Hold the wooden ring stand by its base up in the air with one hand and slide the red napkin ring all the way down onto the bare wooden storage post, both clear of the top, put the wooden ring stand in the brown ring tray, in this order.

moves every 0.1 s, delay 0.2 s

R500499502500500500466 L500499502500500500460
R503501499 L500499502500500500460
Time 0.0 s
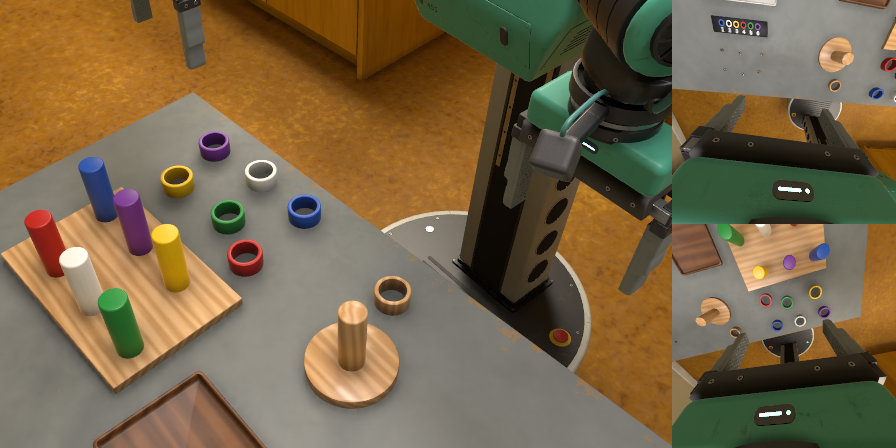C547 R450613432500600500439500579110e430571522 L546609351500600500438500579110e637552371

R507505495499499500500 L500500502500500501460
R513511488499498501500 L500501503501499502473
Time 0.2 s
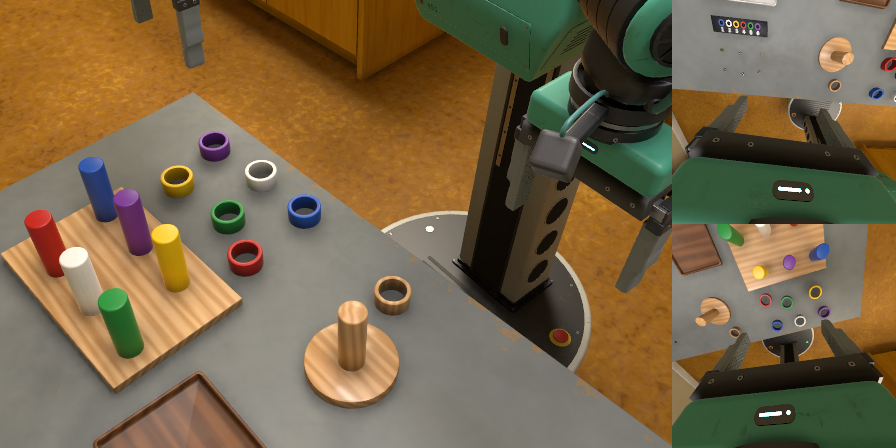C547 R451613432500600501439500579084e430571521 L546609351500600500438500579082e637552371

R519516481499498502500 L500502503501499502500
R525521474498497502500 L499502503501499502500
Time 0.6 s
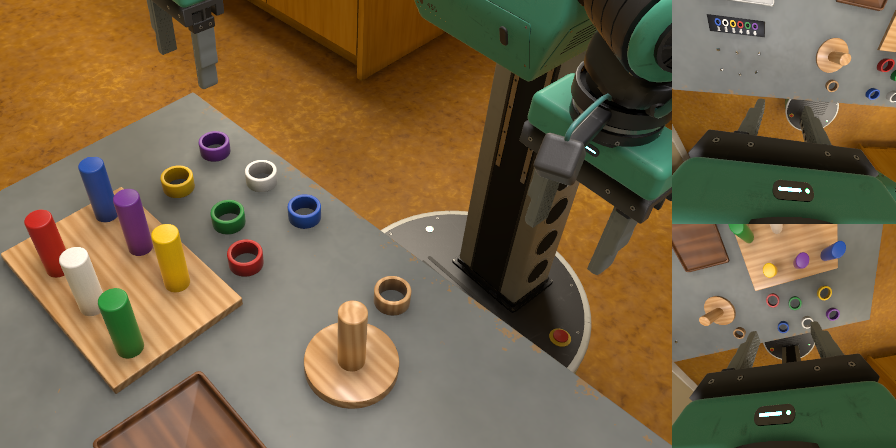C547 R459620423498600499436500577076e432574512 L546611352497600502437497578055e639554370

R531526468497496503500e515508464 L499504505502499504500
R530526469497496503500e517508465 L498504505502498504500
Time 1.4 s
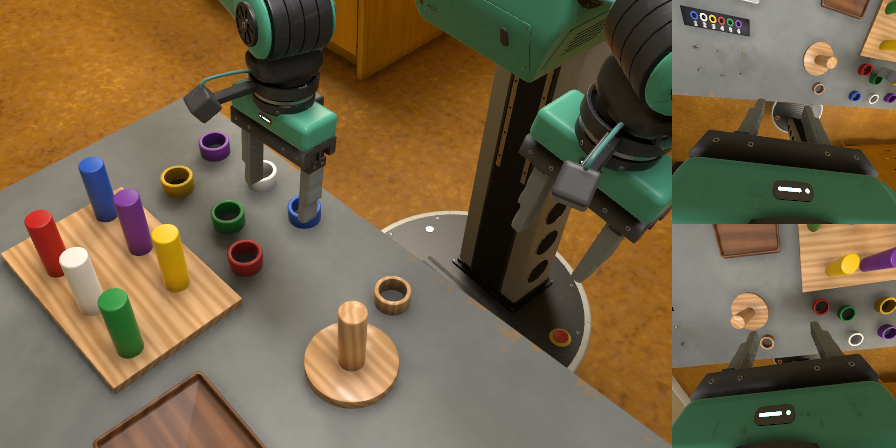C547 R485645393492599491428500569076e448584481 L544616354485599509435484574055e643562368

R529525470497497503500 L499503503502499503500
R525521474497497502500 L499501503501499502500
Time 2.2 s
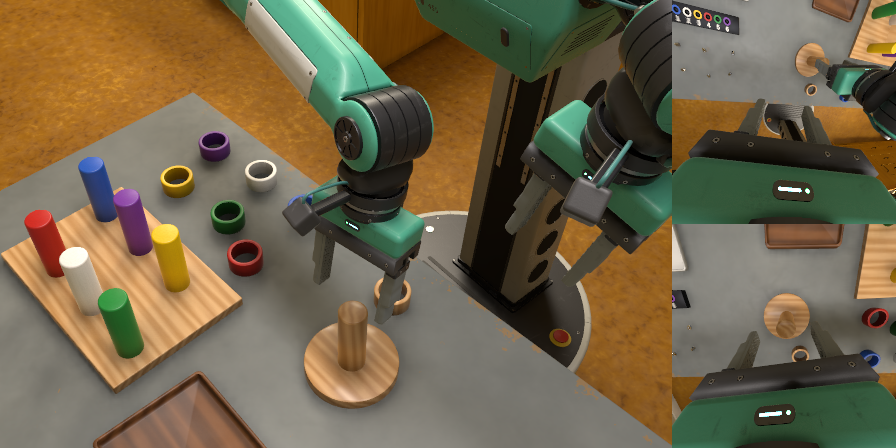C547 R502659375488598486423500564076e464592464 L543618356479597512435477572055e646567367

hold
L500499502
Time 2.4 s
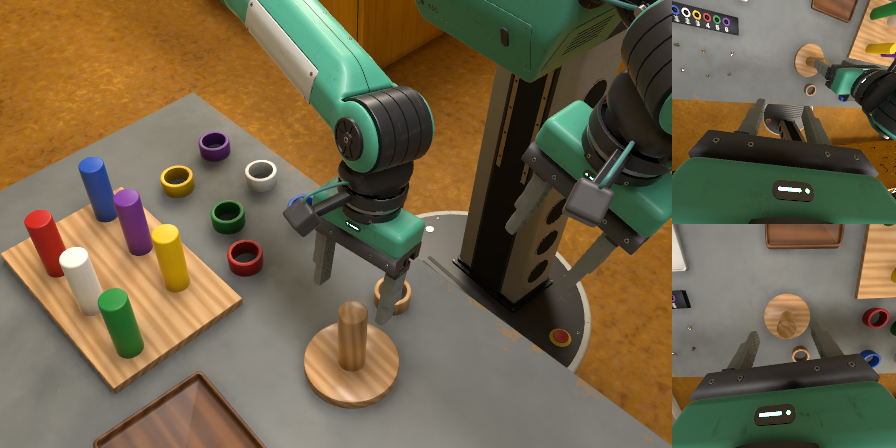C547 R502660375488598486423500564076e464592464 L543618356479597512435477572055e646567367

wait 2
R500498503 L501498503
L501497504
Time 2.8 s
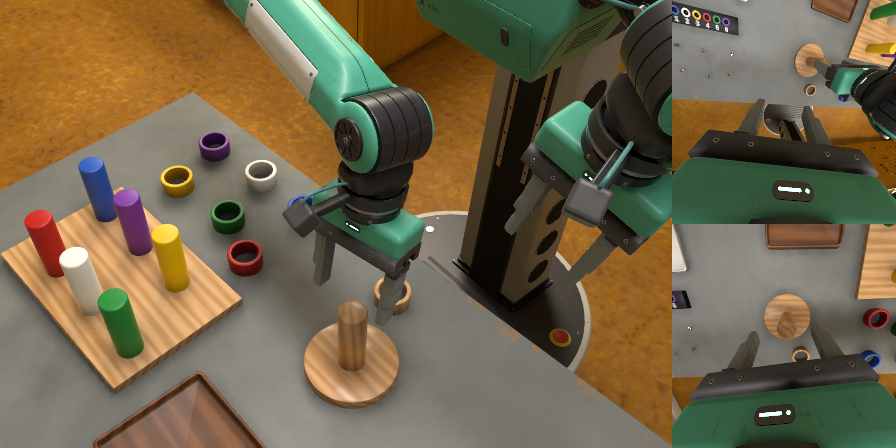C547 R502660375488598486423500564076e464593464 L543618356479597512435477572055e646567367

R500498503 L500498503
hold
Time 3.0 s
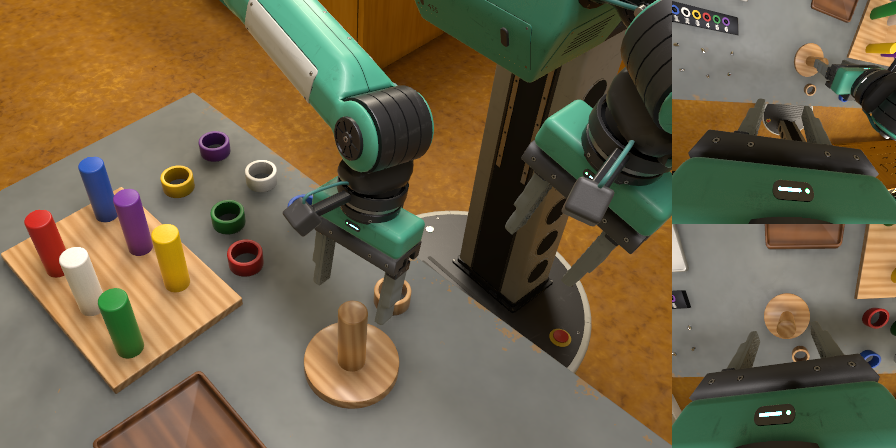C547 R502659375488598486423500564076e464592465 L543618356479597512435477572055e646567367

hold
R500506501
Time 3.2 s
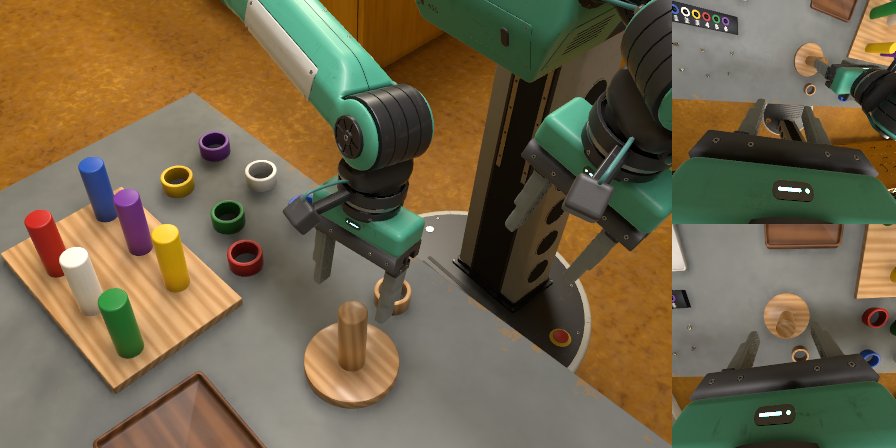C547 R502659376488598486423500564076e464592465 L543618356479597512435477572055e646567367

R500513502
R500520502
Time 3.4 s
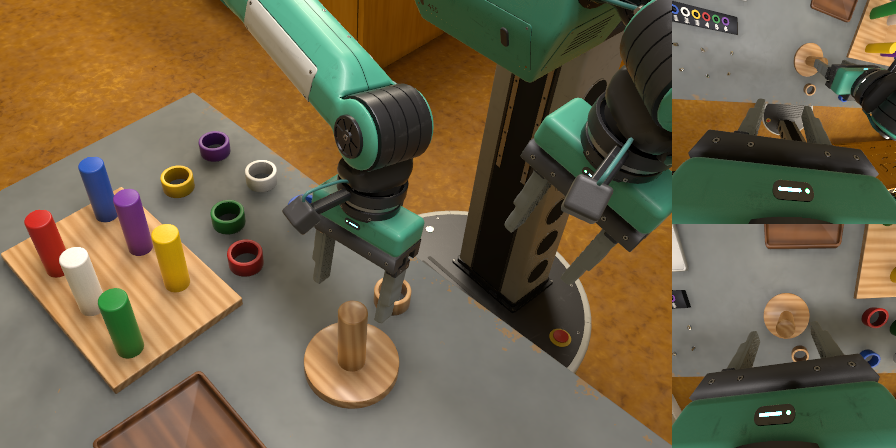C547 R502660375488598486423500564076e464593465 L543618356479597512435477572055e646567367

R500523502
R501524502
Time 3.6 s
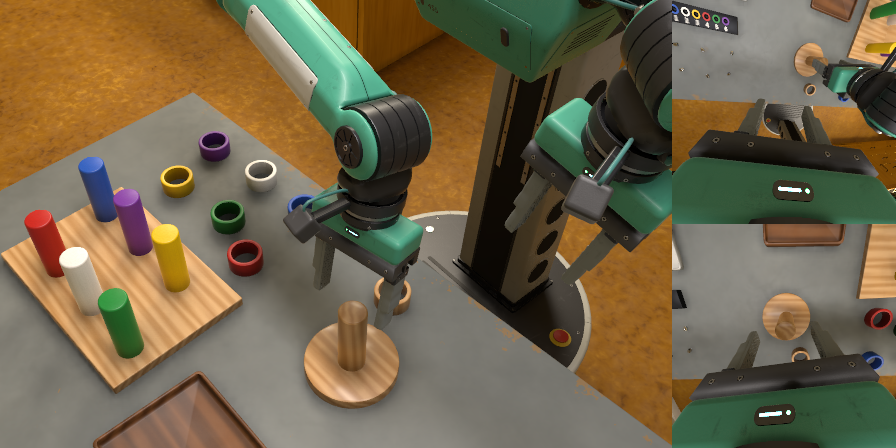C547 R501665376488598486423500564076e464595464 L543618356479597512435477572055e646567367

R500521502
R500517502
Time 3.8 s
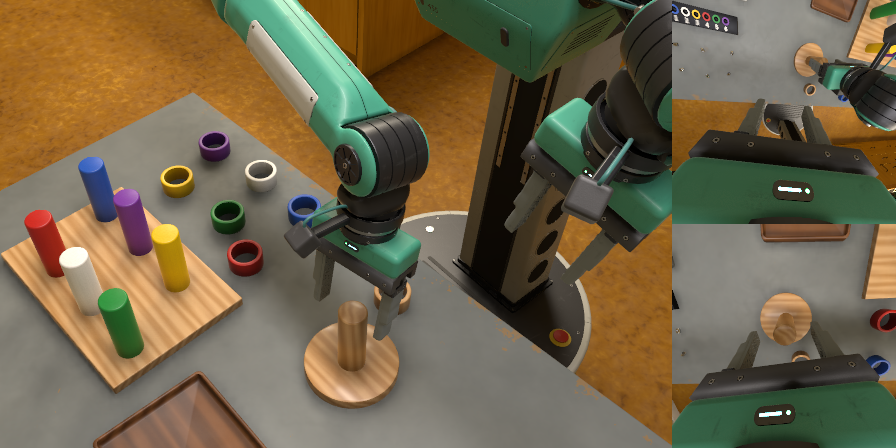C547 R501670376488598486423500564076e464598464 L543618356479597512435477572055e646567367

R500512501
R501506501
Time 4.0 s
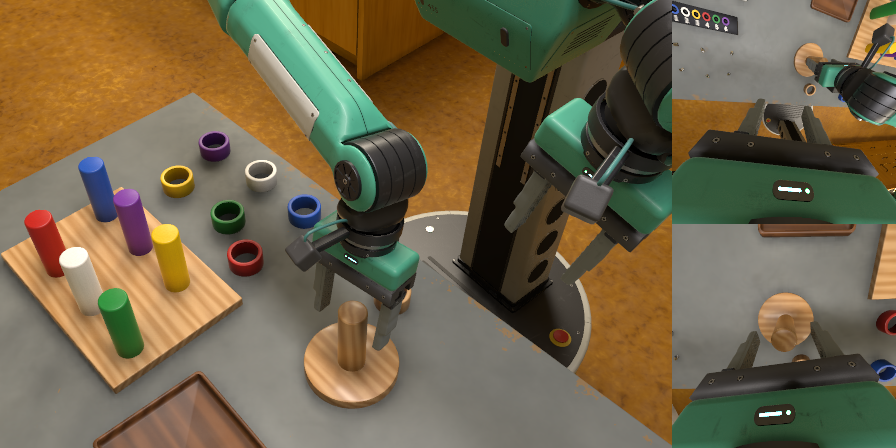C547 R501674376488598486423500564076e464600464 L543618356479597512435477572055e646567367

hold
hold
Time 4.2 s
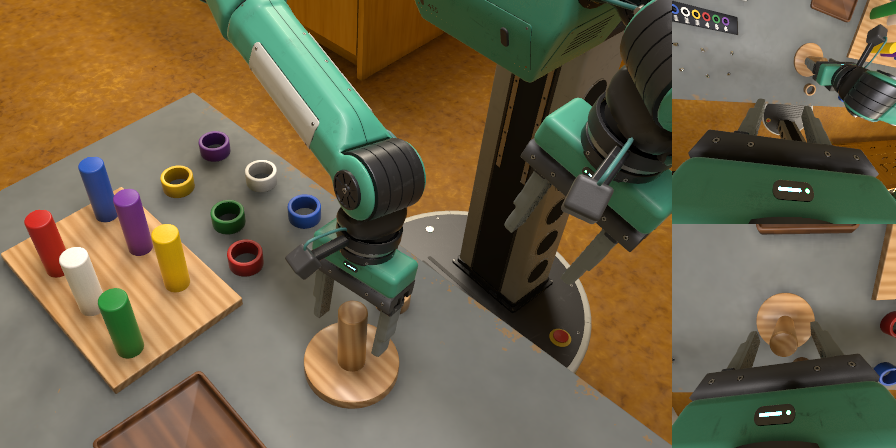C547 R502676376488598486423500564076e465602464 L543618356479597512435477572055e646567367

R500499502500500500460
R500499502500500500460
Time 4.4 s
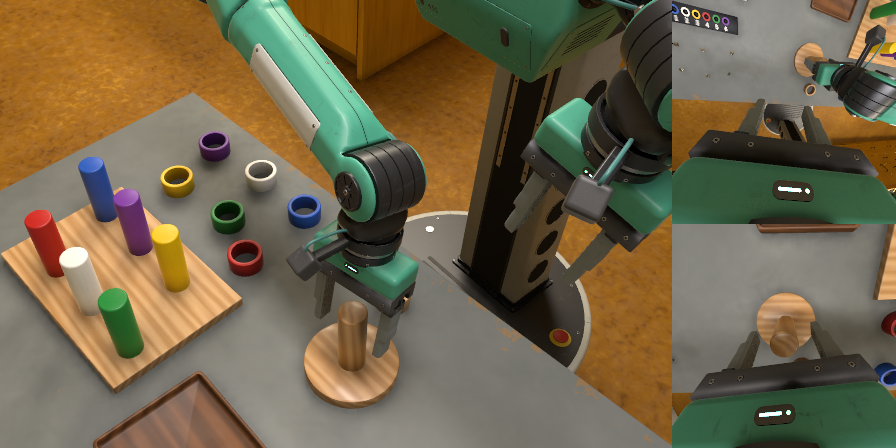C547 R502676376488598486423500564076e465602464 L543618356479597512435477572055e646567367

R500499502500500500460
R500499501500500500460
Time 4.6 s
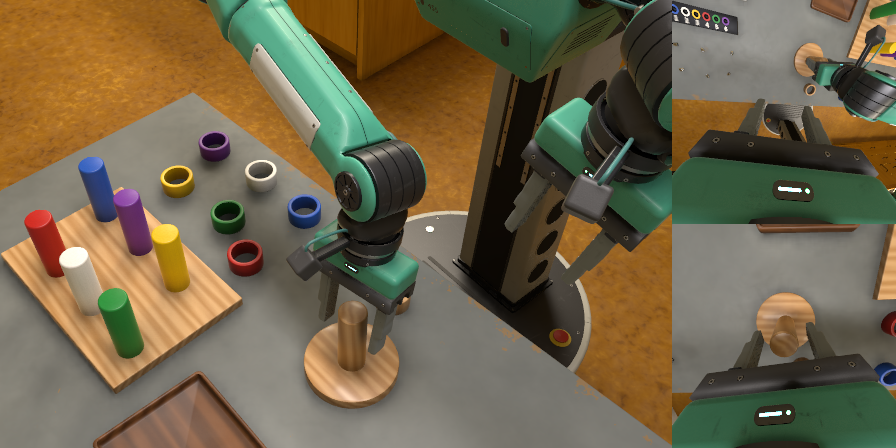C547 R502676376488598486423500564042e464602464 L543618356479597512435477572055e646567367

R500499501499500500490
R500499501499500500490
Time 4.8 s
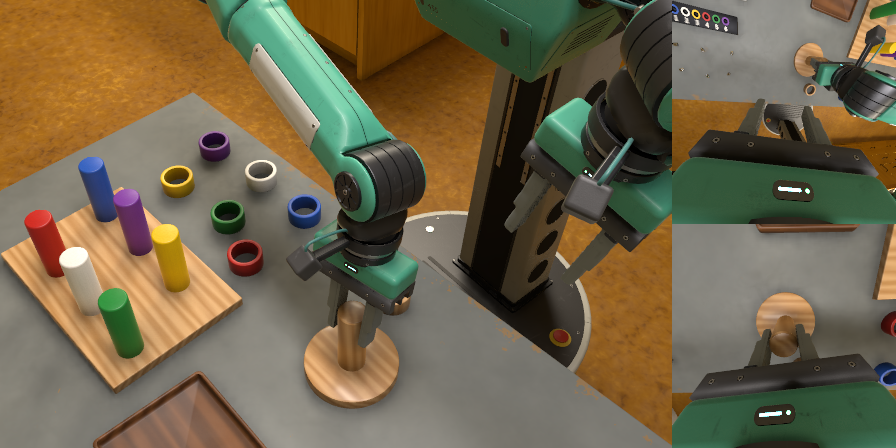C547 R502676376488598486423500564034e464602464 L543618356479597512435477572055e646567367

R500499501500500500490
hold
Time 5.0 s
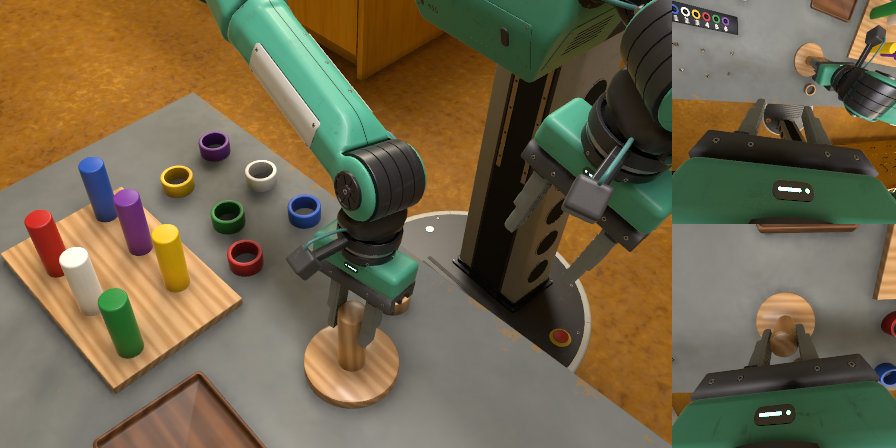C547 R502676376488598486423500564034e464602464 L543618356479597512435477572055e646567367

hold
hold
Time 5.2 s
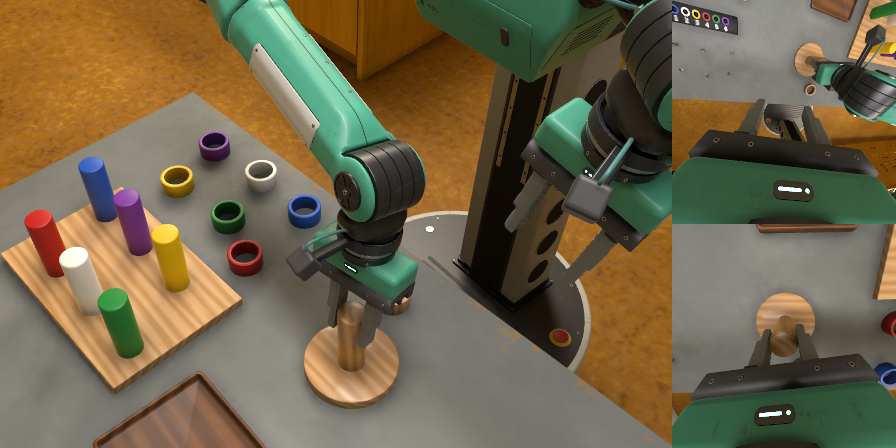C547 R502676376488598486423500564034e465602464 L543618356479597512435477572055e646567367

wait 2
R500497502 L500501503501499501500
R500494502 L499503504502498503500
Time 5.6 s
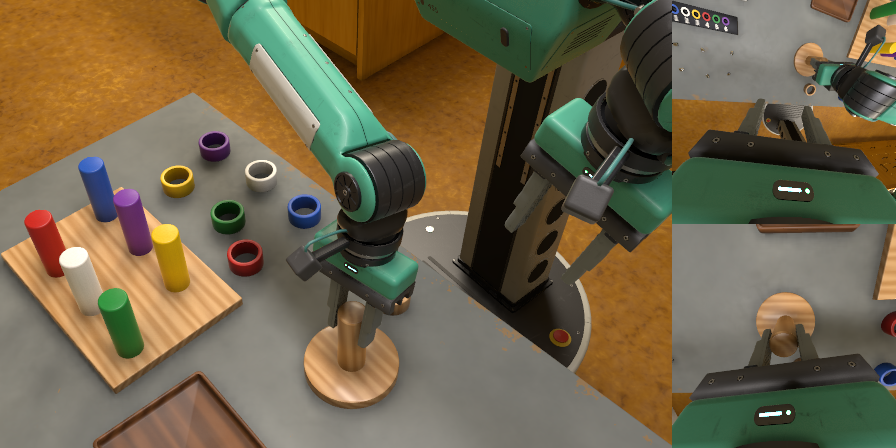C547 R502676376488598486423500564034e465602464 L543618356479597512435477572055e646567367

R500492501500501500500 L498507505504498506500
R501491501 L498511506506497509500
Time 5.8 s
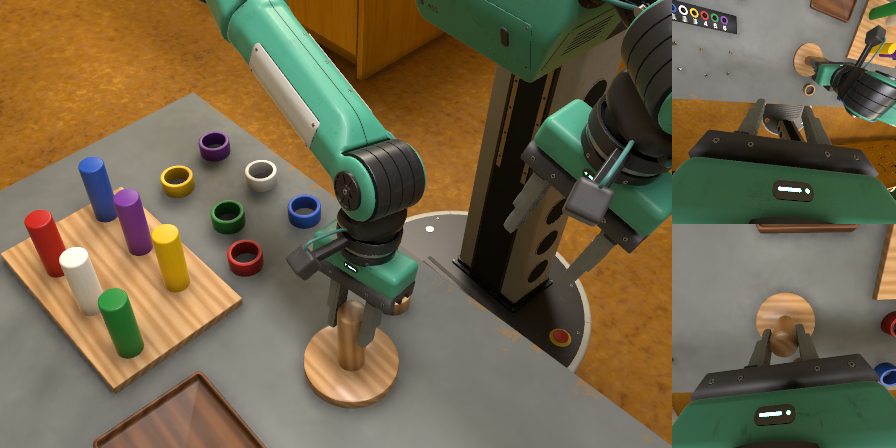C547 R501676376488598486423500564034e464601464 L543619357477596513434474571055e647569367

R501490501500502500500 L497515507507495511500
R500488502 L496518508508494513500
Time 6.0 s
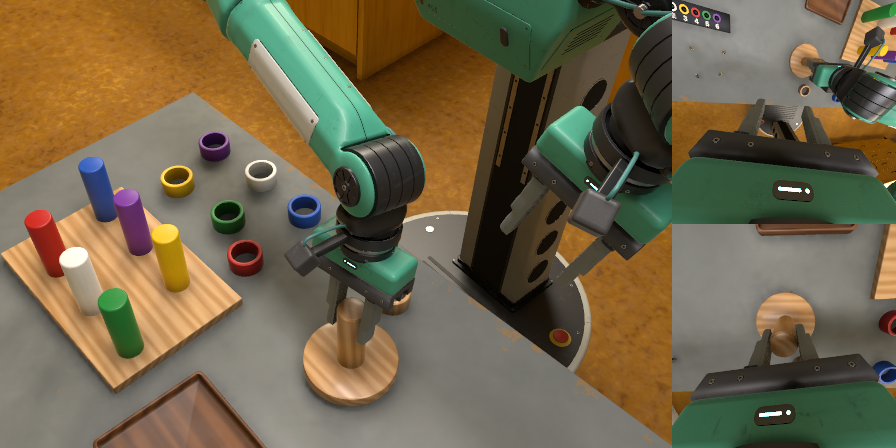C547 R501674376488598486424500565034e464600464 L542621358470594517434467568055e650575366

R500486502500502500500 L495518508508495514500
R500485502499502500500 L495517509508495515500
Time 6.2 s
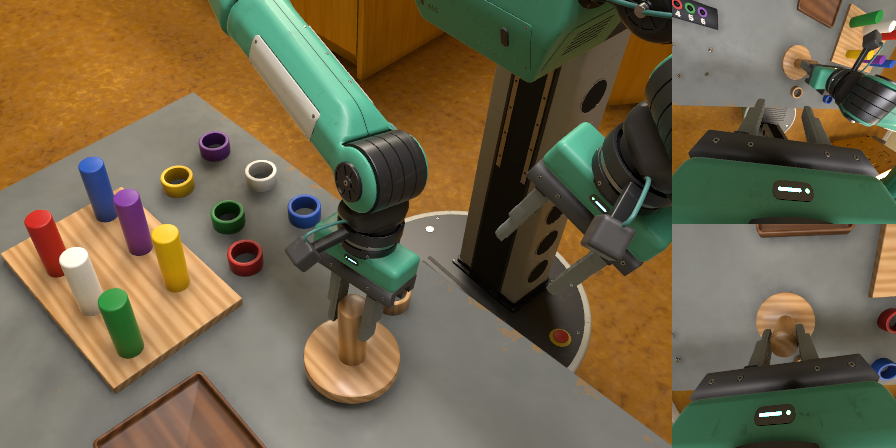C547 R502672376488598486425500566034e464599464 L541626359460589521435456562055e654587366

R500484502499502500500 L495517509509494515500
R500483502500503500500 L495517508509494514500e503578514
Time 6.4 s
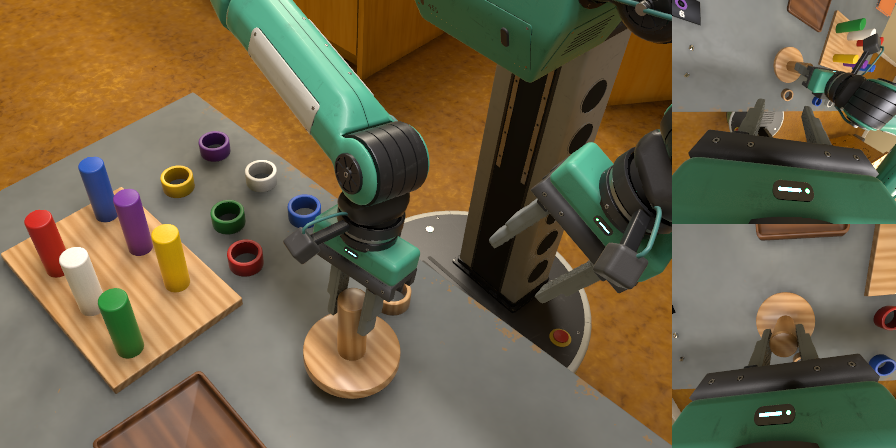C547 R502669376488598486426500567034e464597464 L540630360449583525439445557055e656605366

R500481502500503500500 L495518508509495514500
R500480502500503500500 L496517509509495514500
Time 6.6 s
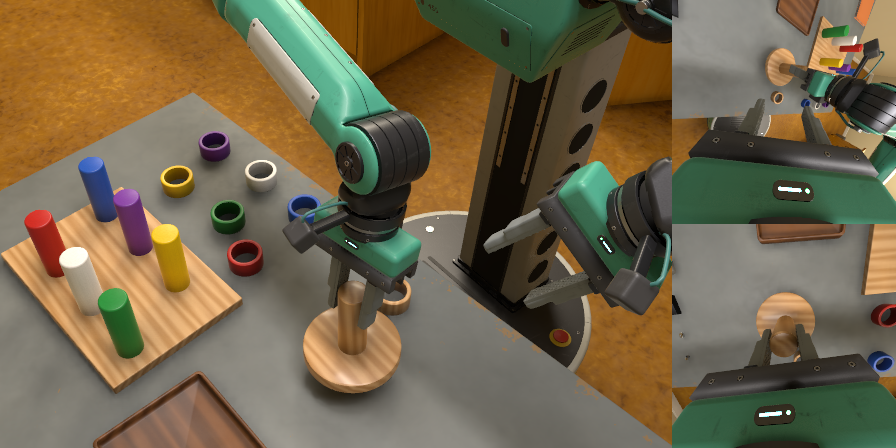C547 R502665376487598486428500569034e464595464 L539634362439575528443435550055e657624369

R500481502500503500500 L496516508508494514500
R500481502500504500500 L496517507508494514500
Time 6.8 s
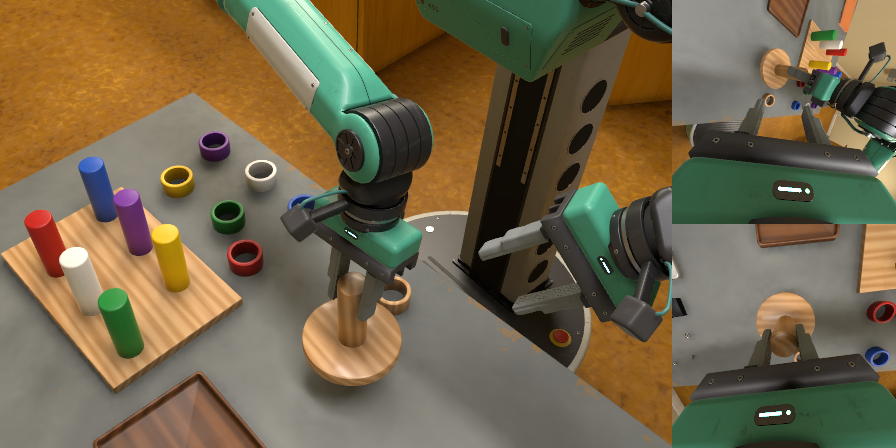C547 R501661376487598487429500571034e464593464 L538638363431565530448426543055e657637374

R499481503500504500500 L497517506509494514500
R498481504500503500500 L497516506509494514500
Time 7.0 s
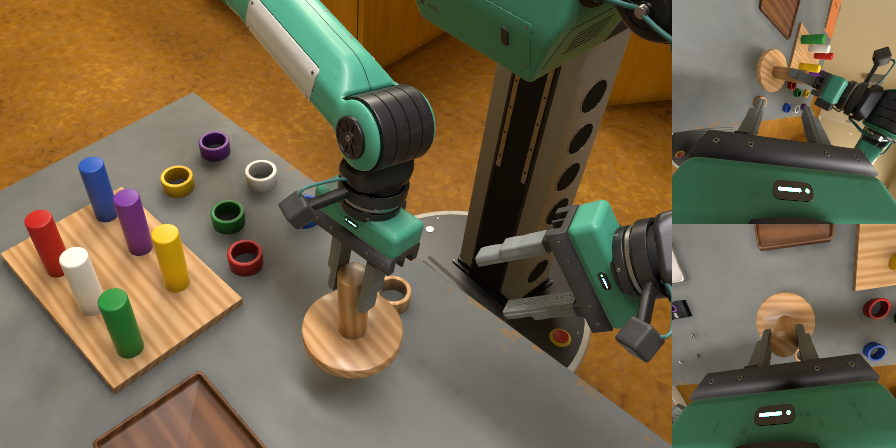C547 R501657376487598487431500573034e464591465 L537642365423556531455418535055e657649381

R497481505500503500500 L496516507509494514500
R495482506500503500500 L496516507508495514500
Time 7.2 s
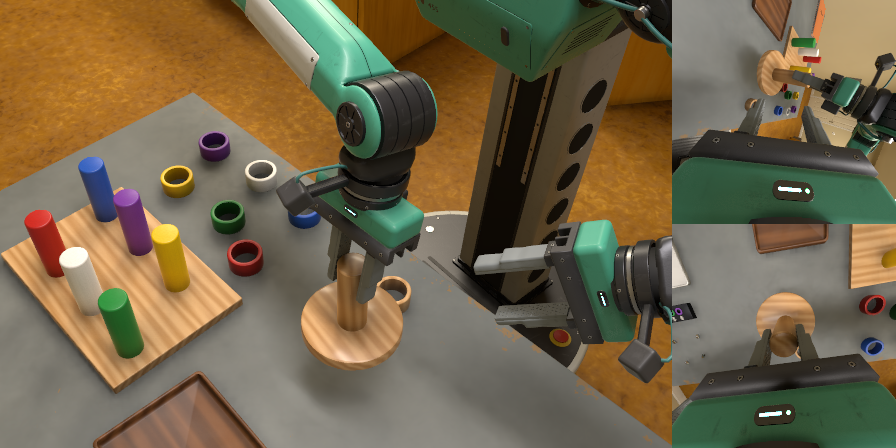C547 R501654377486598488433500574034e464589465 L536646366416545530463411527055e657659389

R494484507500503500500 L497516506508495514500
R494485508500503500500 L497516506509494514500
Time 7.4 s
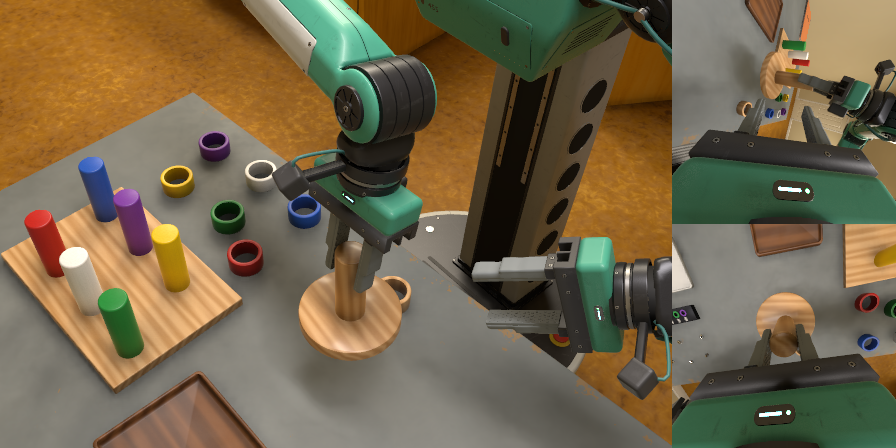C547 R500650378486598488435500576034e463587466 L535650367410533529472406520055e656668398

R495487508500503500500 L495514507509494514500
R495490507500503500500 L493512508508494514500
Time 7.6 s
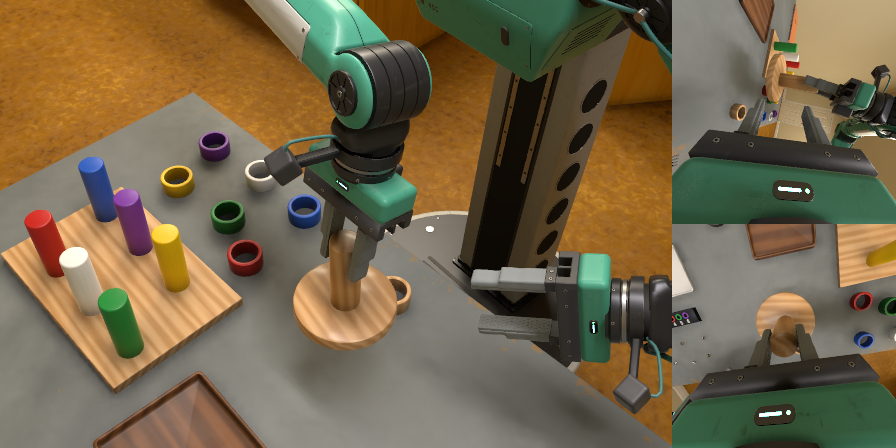C547 R499647379486598489437500577034e462585467 L534654368406521527481402512055e654675407

R495492507 L487511510507495512500
R495492507500501500500 L480511514505497508500
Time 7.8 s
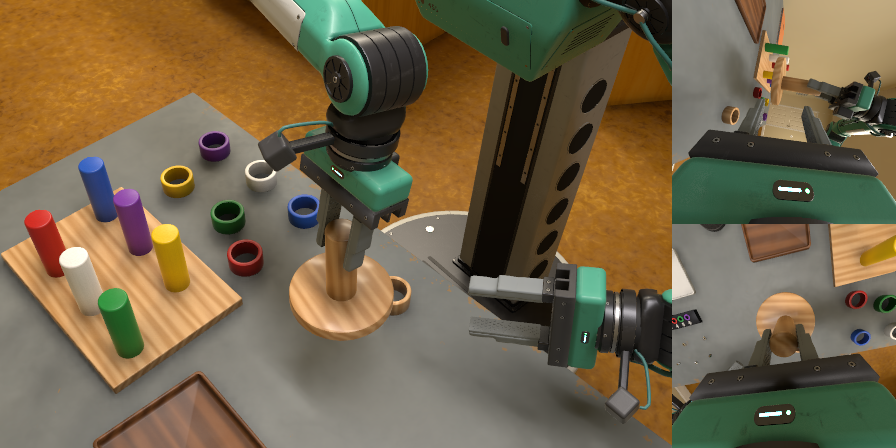C547 R497645380486598489438500579034e461584468 L533657370403509524492400505055e650682416

R496493506 L473507518503499504500
R496494505499501500500 L470503519
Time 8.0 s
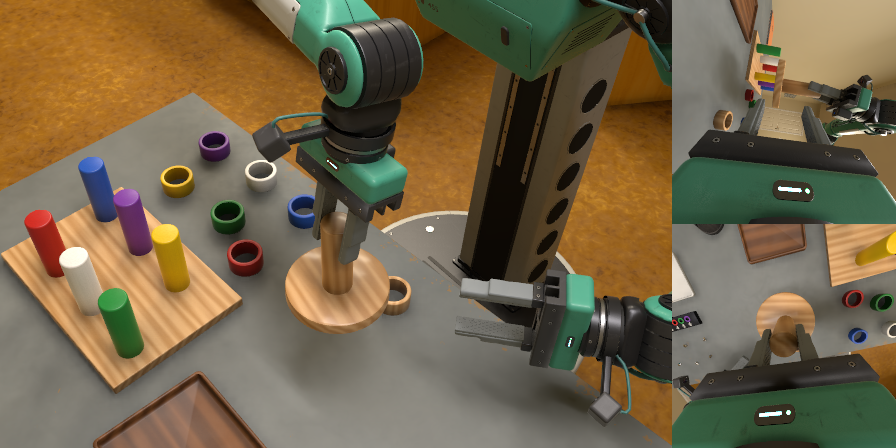C547 R496643382486598489439500579034e460583469 L528660372402502522498400501055e646687422

R497496504 L475500515
R498497503500501500500 L484499511
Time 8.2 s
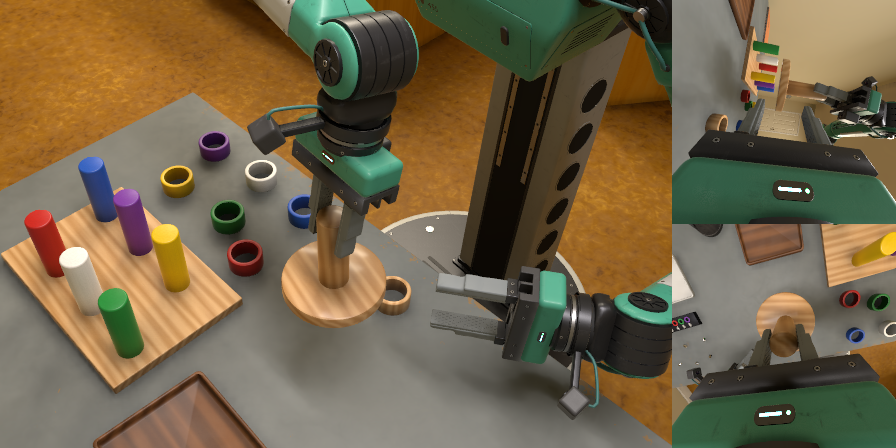C547 R495642382486598489440500580034e459582470 L521661376402500522500400500055e643689422

R500497502 L493499506
hold
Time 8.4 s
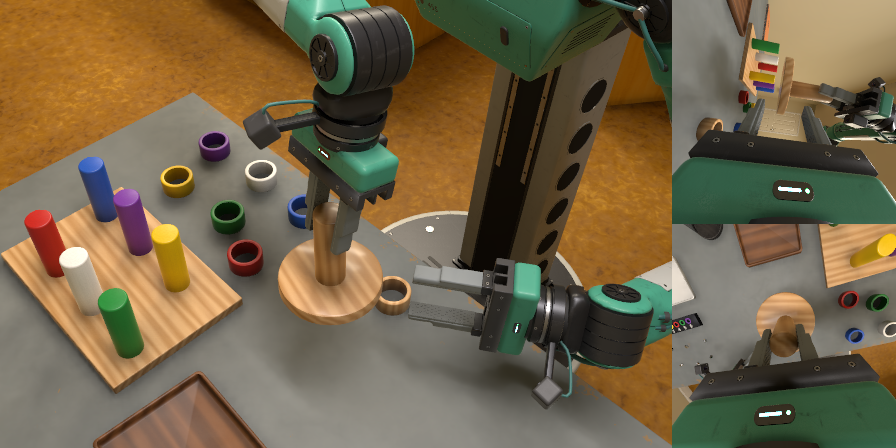C547 R495642383486598489440500580034e459582471 L517661379402500522499400500055e641689421

R501498502
L500499502
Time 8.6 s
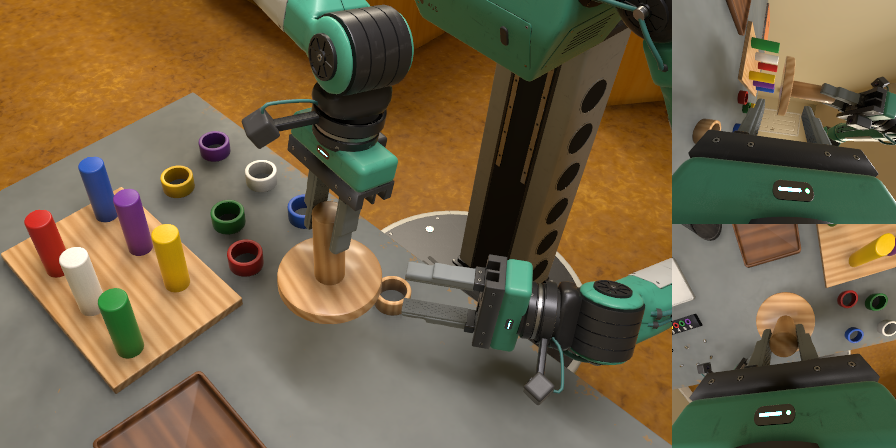C547 R495642383486598489440500580034e459582471 L517661379402500522499400500055e641690421

L499499502
L492498502
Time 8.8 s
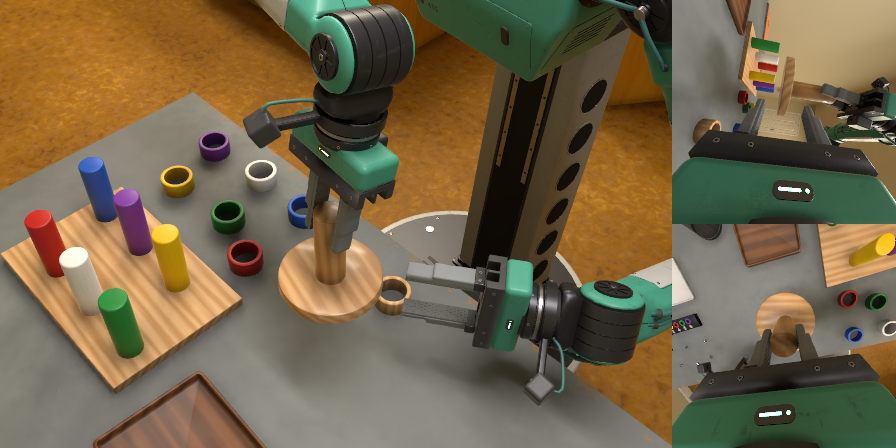C547 R495642383486598489440500580034e459582471 L517661379402501522499400500055e641690421

L484498502499499500500
L480498503
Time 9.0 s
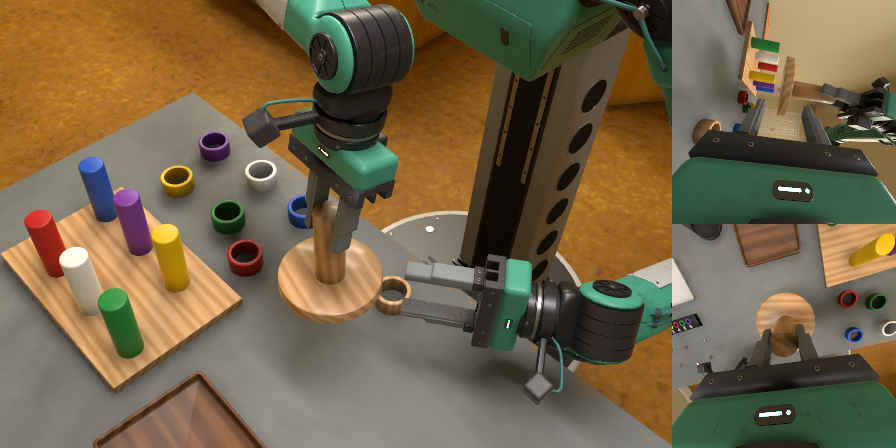C547 R495642383486598489440500580034e459582471 L515661379402501522499400500055e640690420

L479498505
L482498505
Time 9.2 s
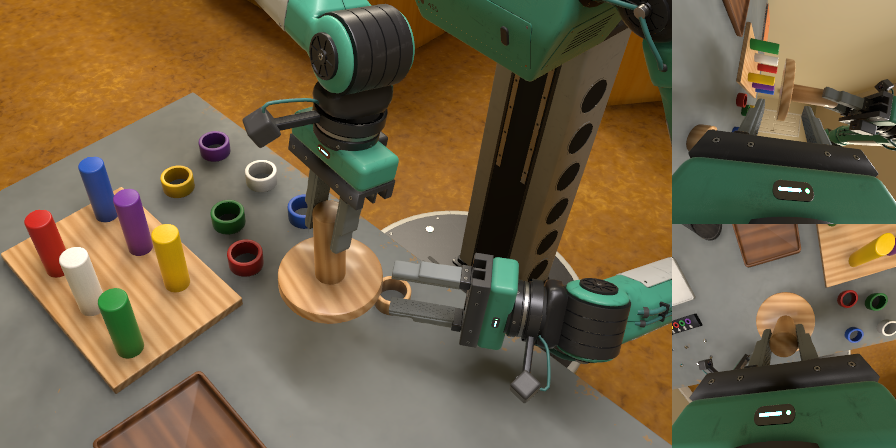C547 R495642383486598489440500580034e459582471 L511660379402501521499400501055e636691419

L485499504
L492499503
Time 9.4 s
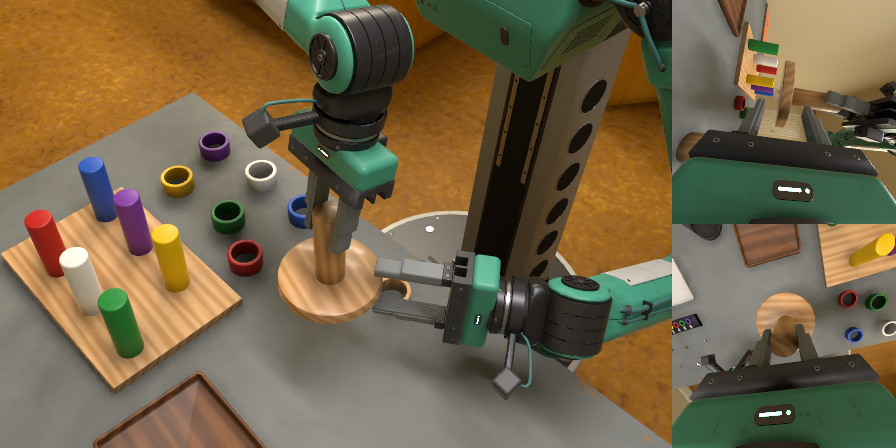C547 R495642383486598489440500580034e459582471 L506660380402501521499400501055e634691417

hold
hold
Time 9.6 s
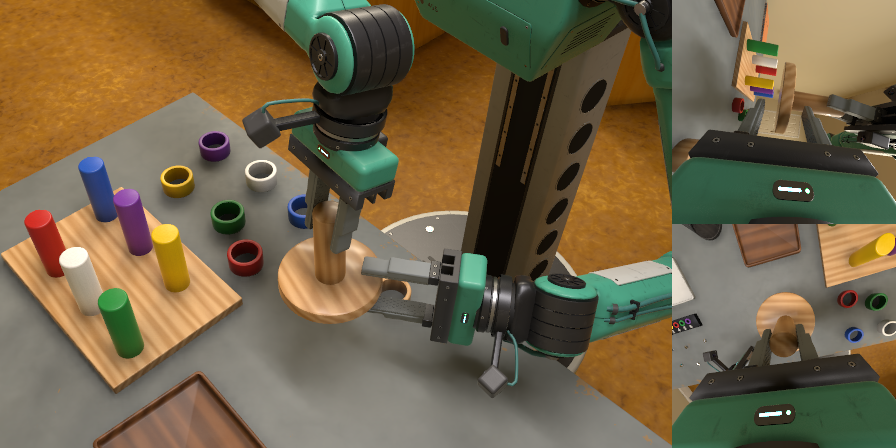C547 R495642383486598489440500580034e459582471 L504660381402501521499400500055e632692416

hold
hold
L500499501500500500460
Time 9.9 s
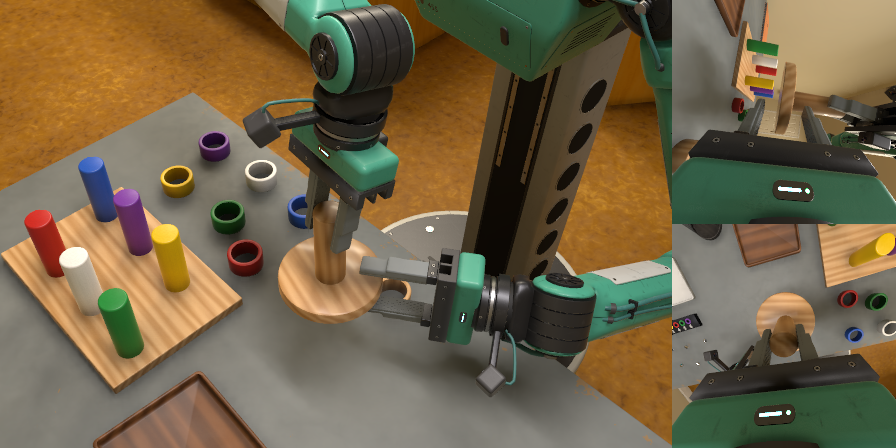C547 R495642383486598489440500580034e459582471 L504660381402501521499400500055e632692416

L500499501500500500460
L500499502500500500460
L500498502500500500470
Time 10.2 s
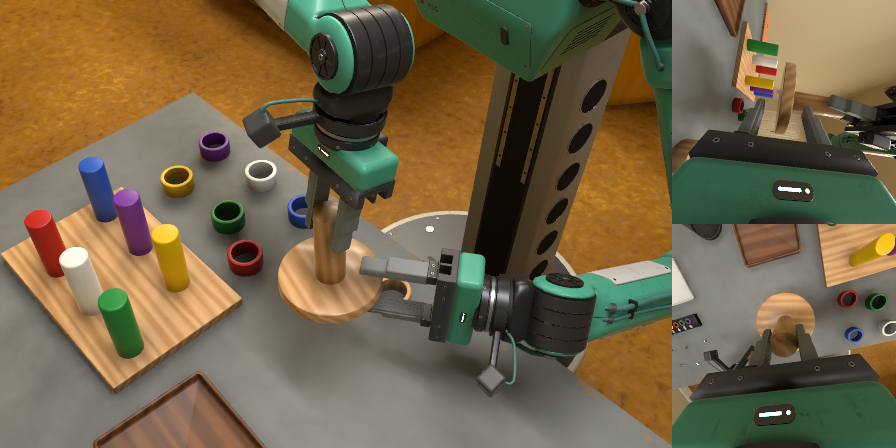C547 R495642383486598489440500580034e459582471 L504660381402501521499400500040e632692416

hold
hold
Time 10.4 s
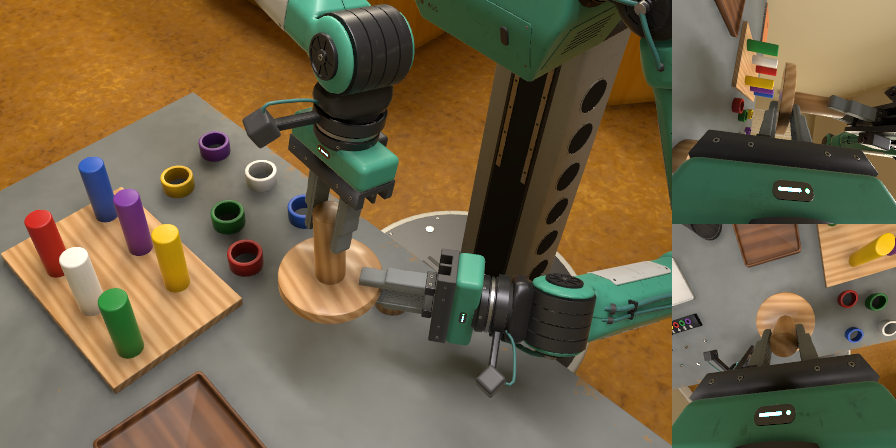C547 R495642383486598489440500580034e459582471 L504660381402501521499400500015e632692416

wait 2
R501499501500500500540
R500499502500500500540
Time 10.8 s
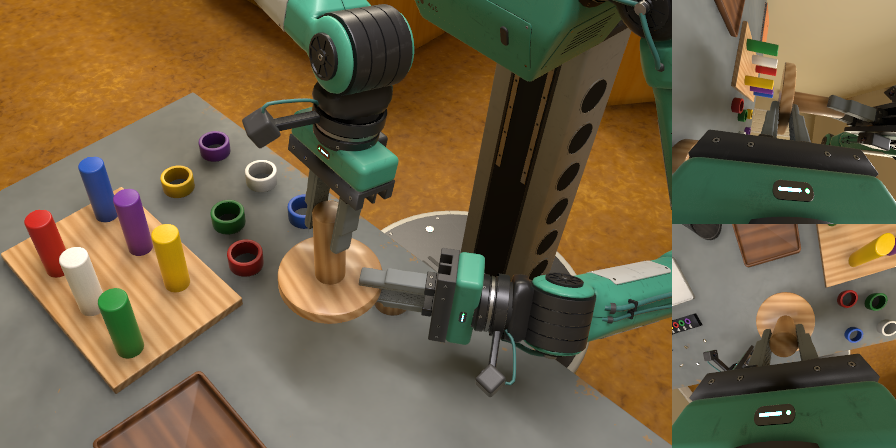C547 R495642383486598489440500580034e459582471 L504660381402501521499400500015e632692416

R500499502499500500531
L500498501500500501500
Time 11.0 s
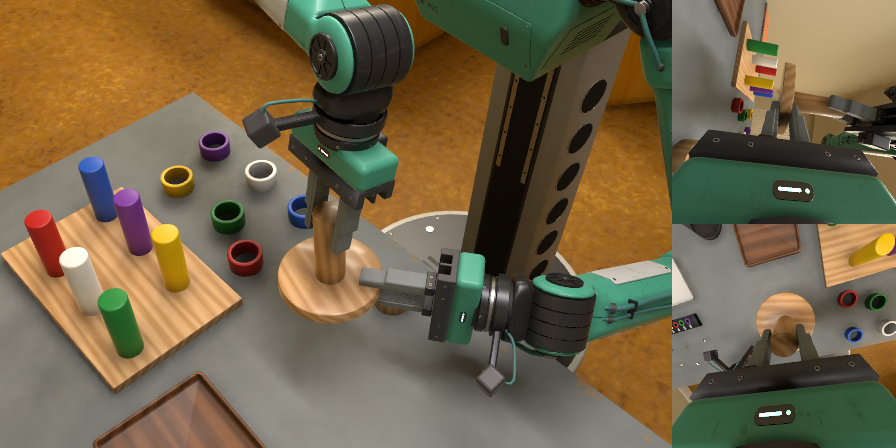C547 R495642383486598489440500580056e459582471 L504660381402501521499400500015e632692416

hold
hold
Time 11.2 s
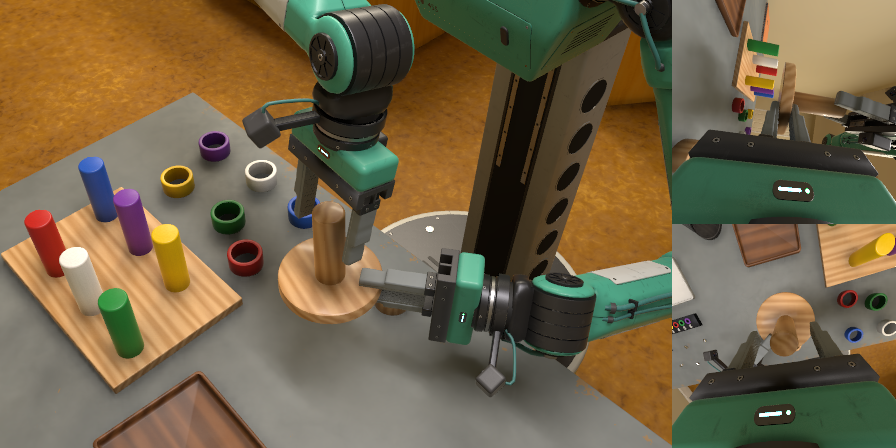C547 R495642383486598489440501580076e458582471 L504660381402501521499400500015e632692416

R500494502
R501485502
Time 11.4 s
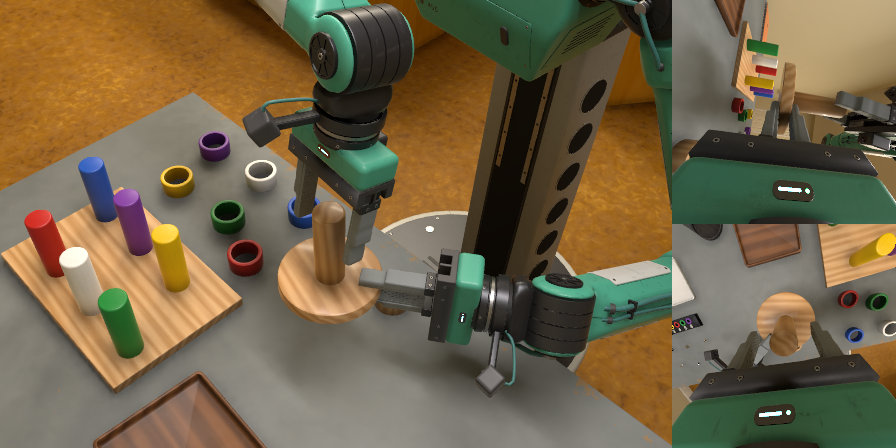C547 R495642383486598489440501580076e458582471 L504660381402501521499400500015e632692416

R499474504
R496465508501499500500
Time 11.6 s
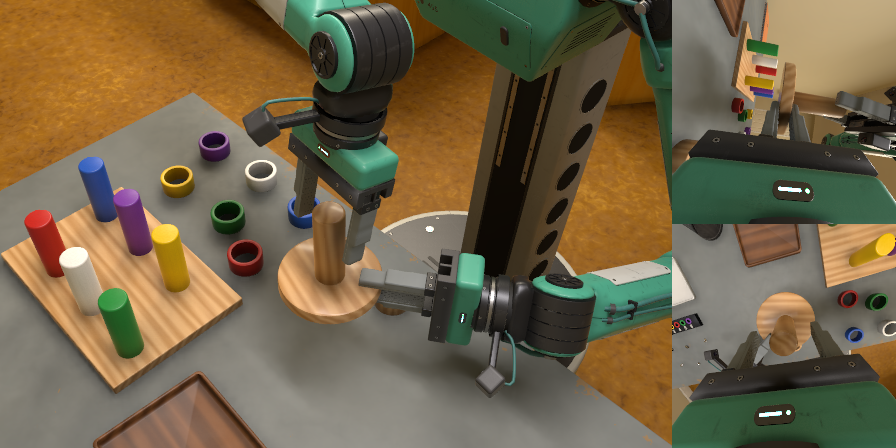C547 R495640383486598489440501580076e459580471 L504660381402501521499400500015e632692416

R487468518502495500500
R475483531503491498500
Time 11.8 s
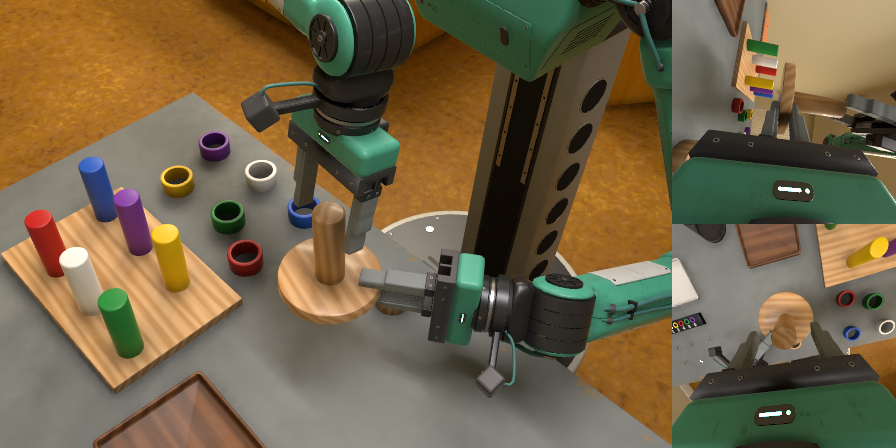C547 R494634384486598489440500580076e458577473 L504660381402501521499400500015e632692416

R468498539503488497500
R466506541504487497500 L499499502
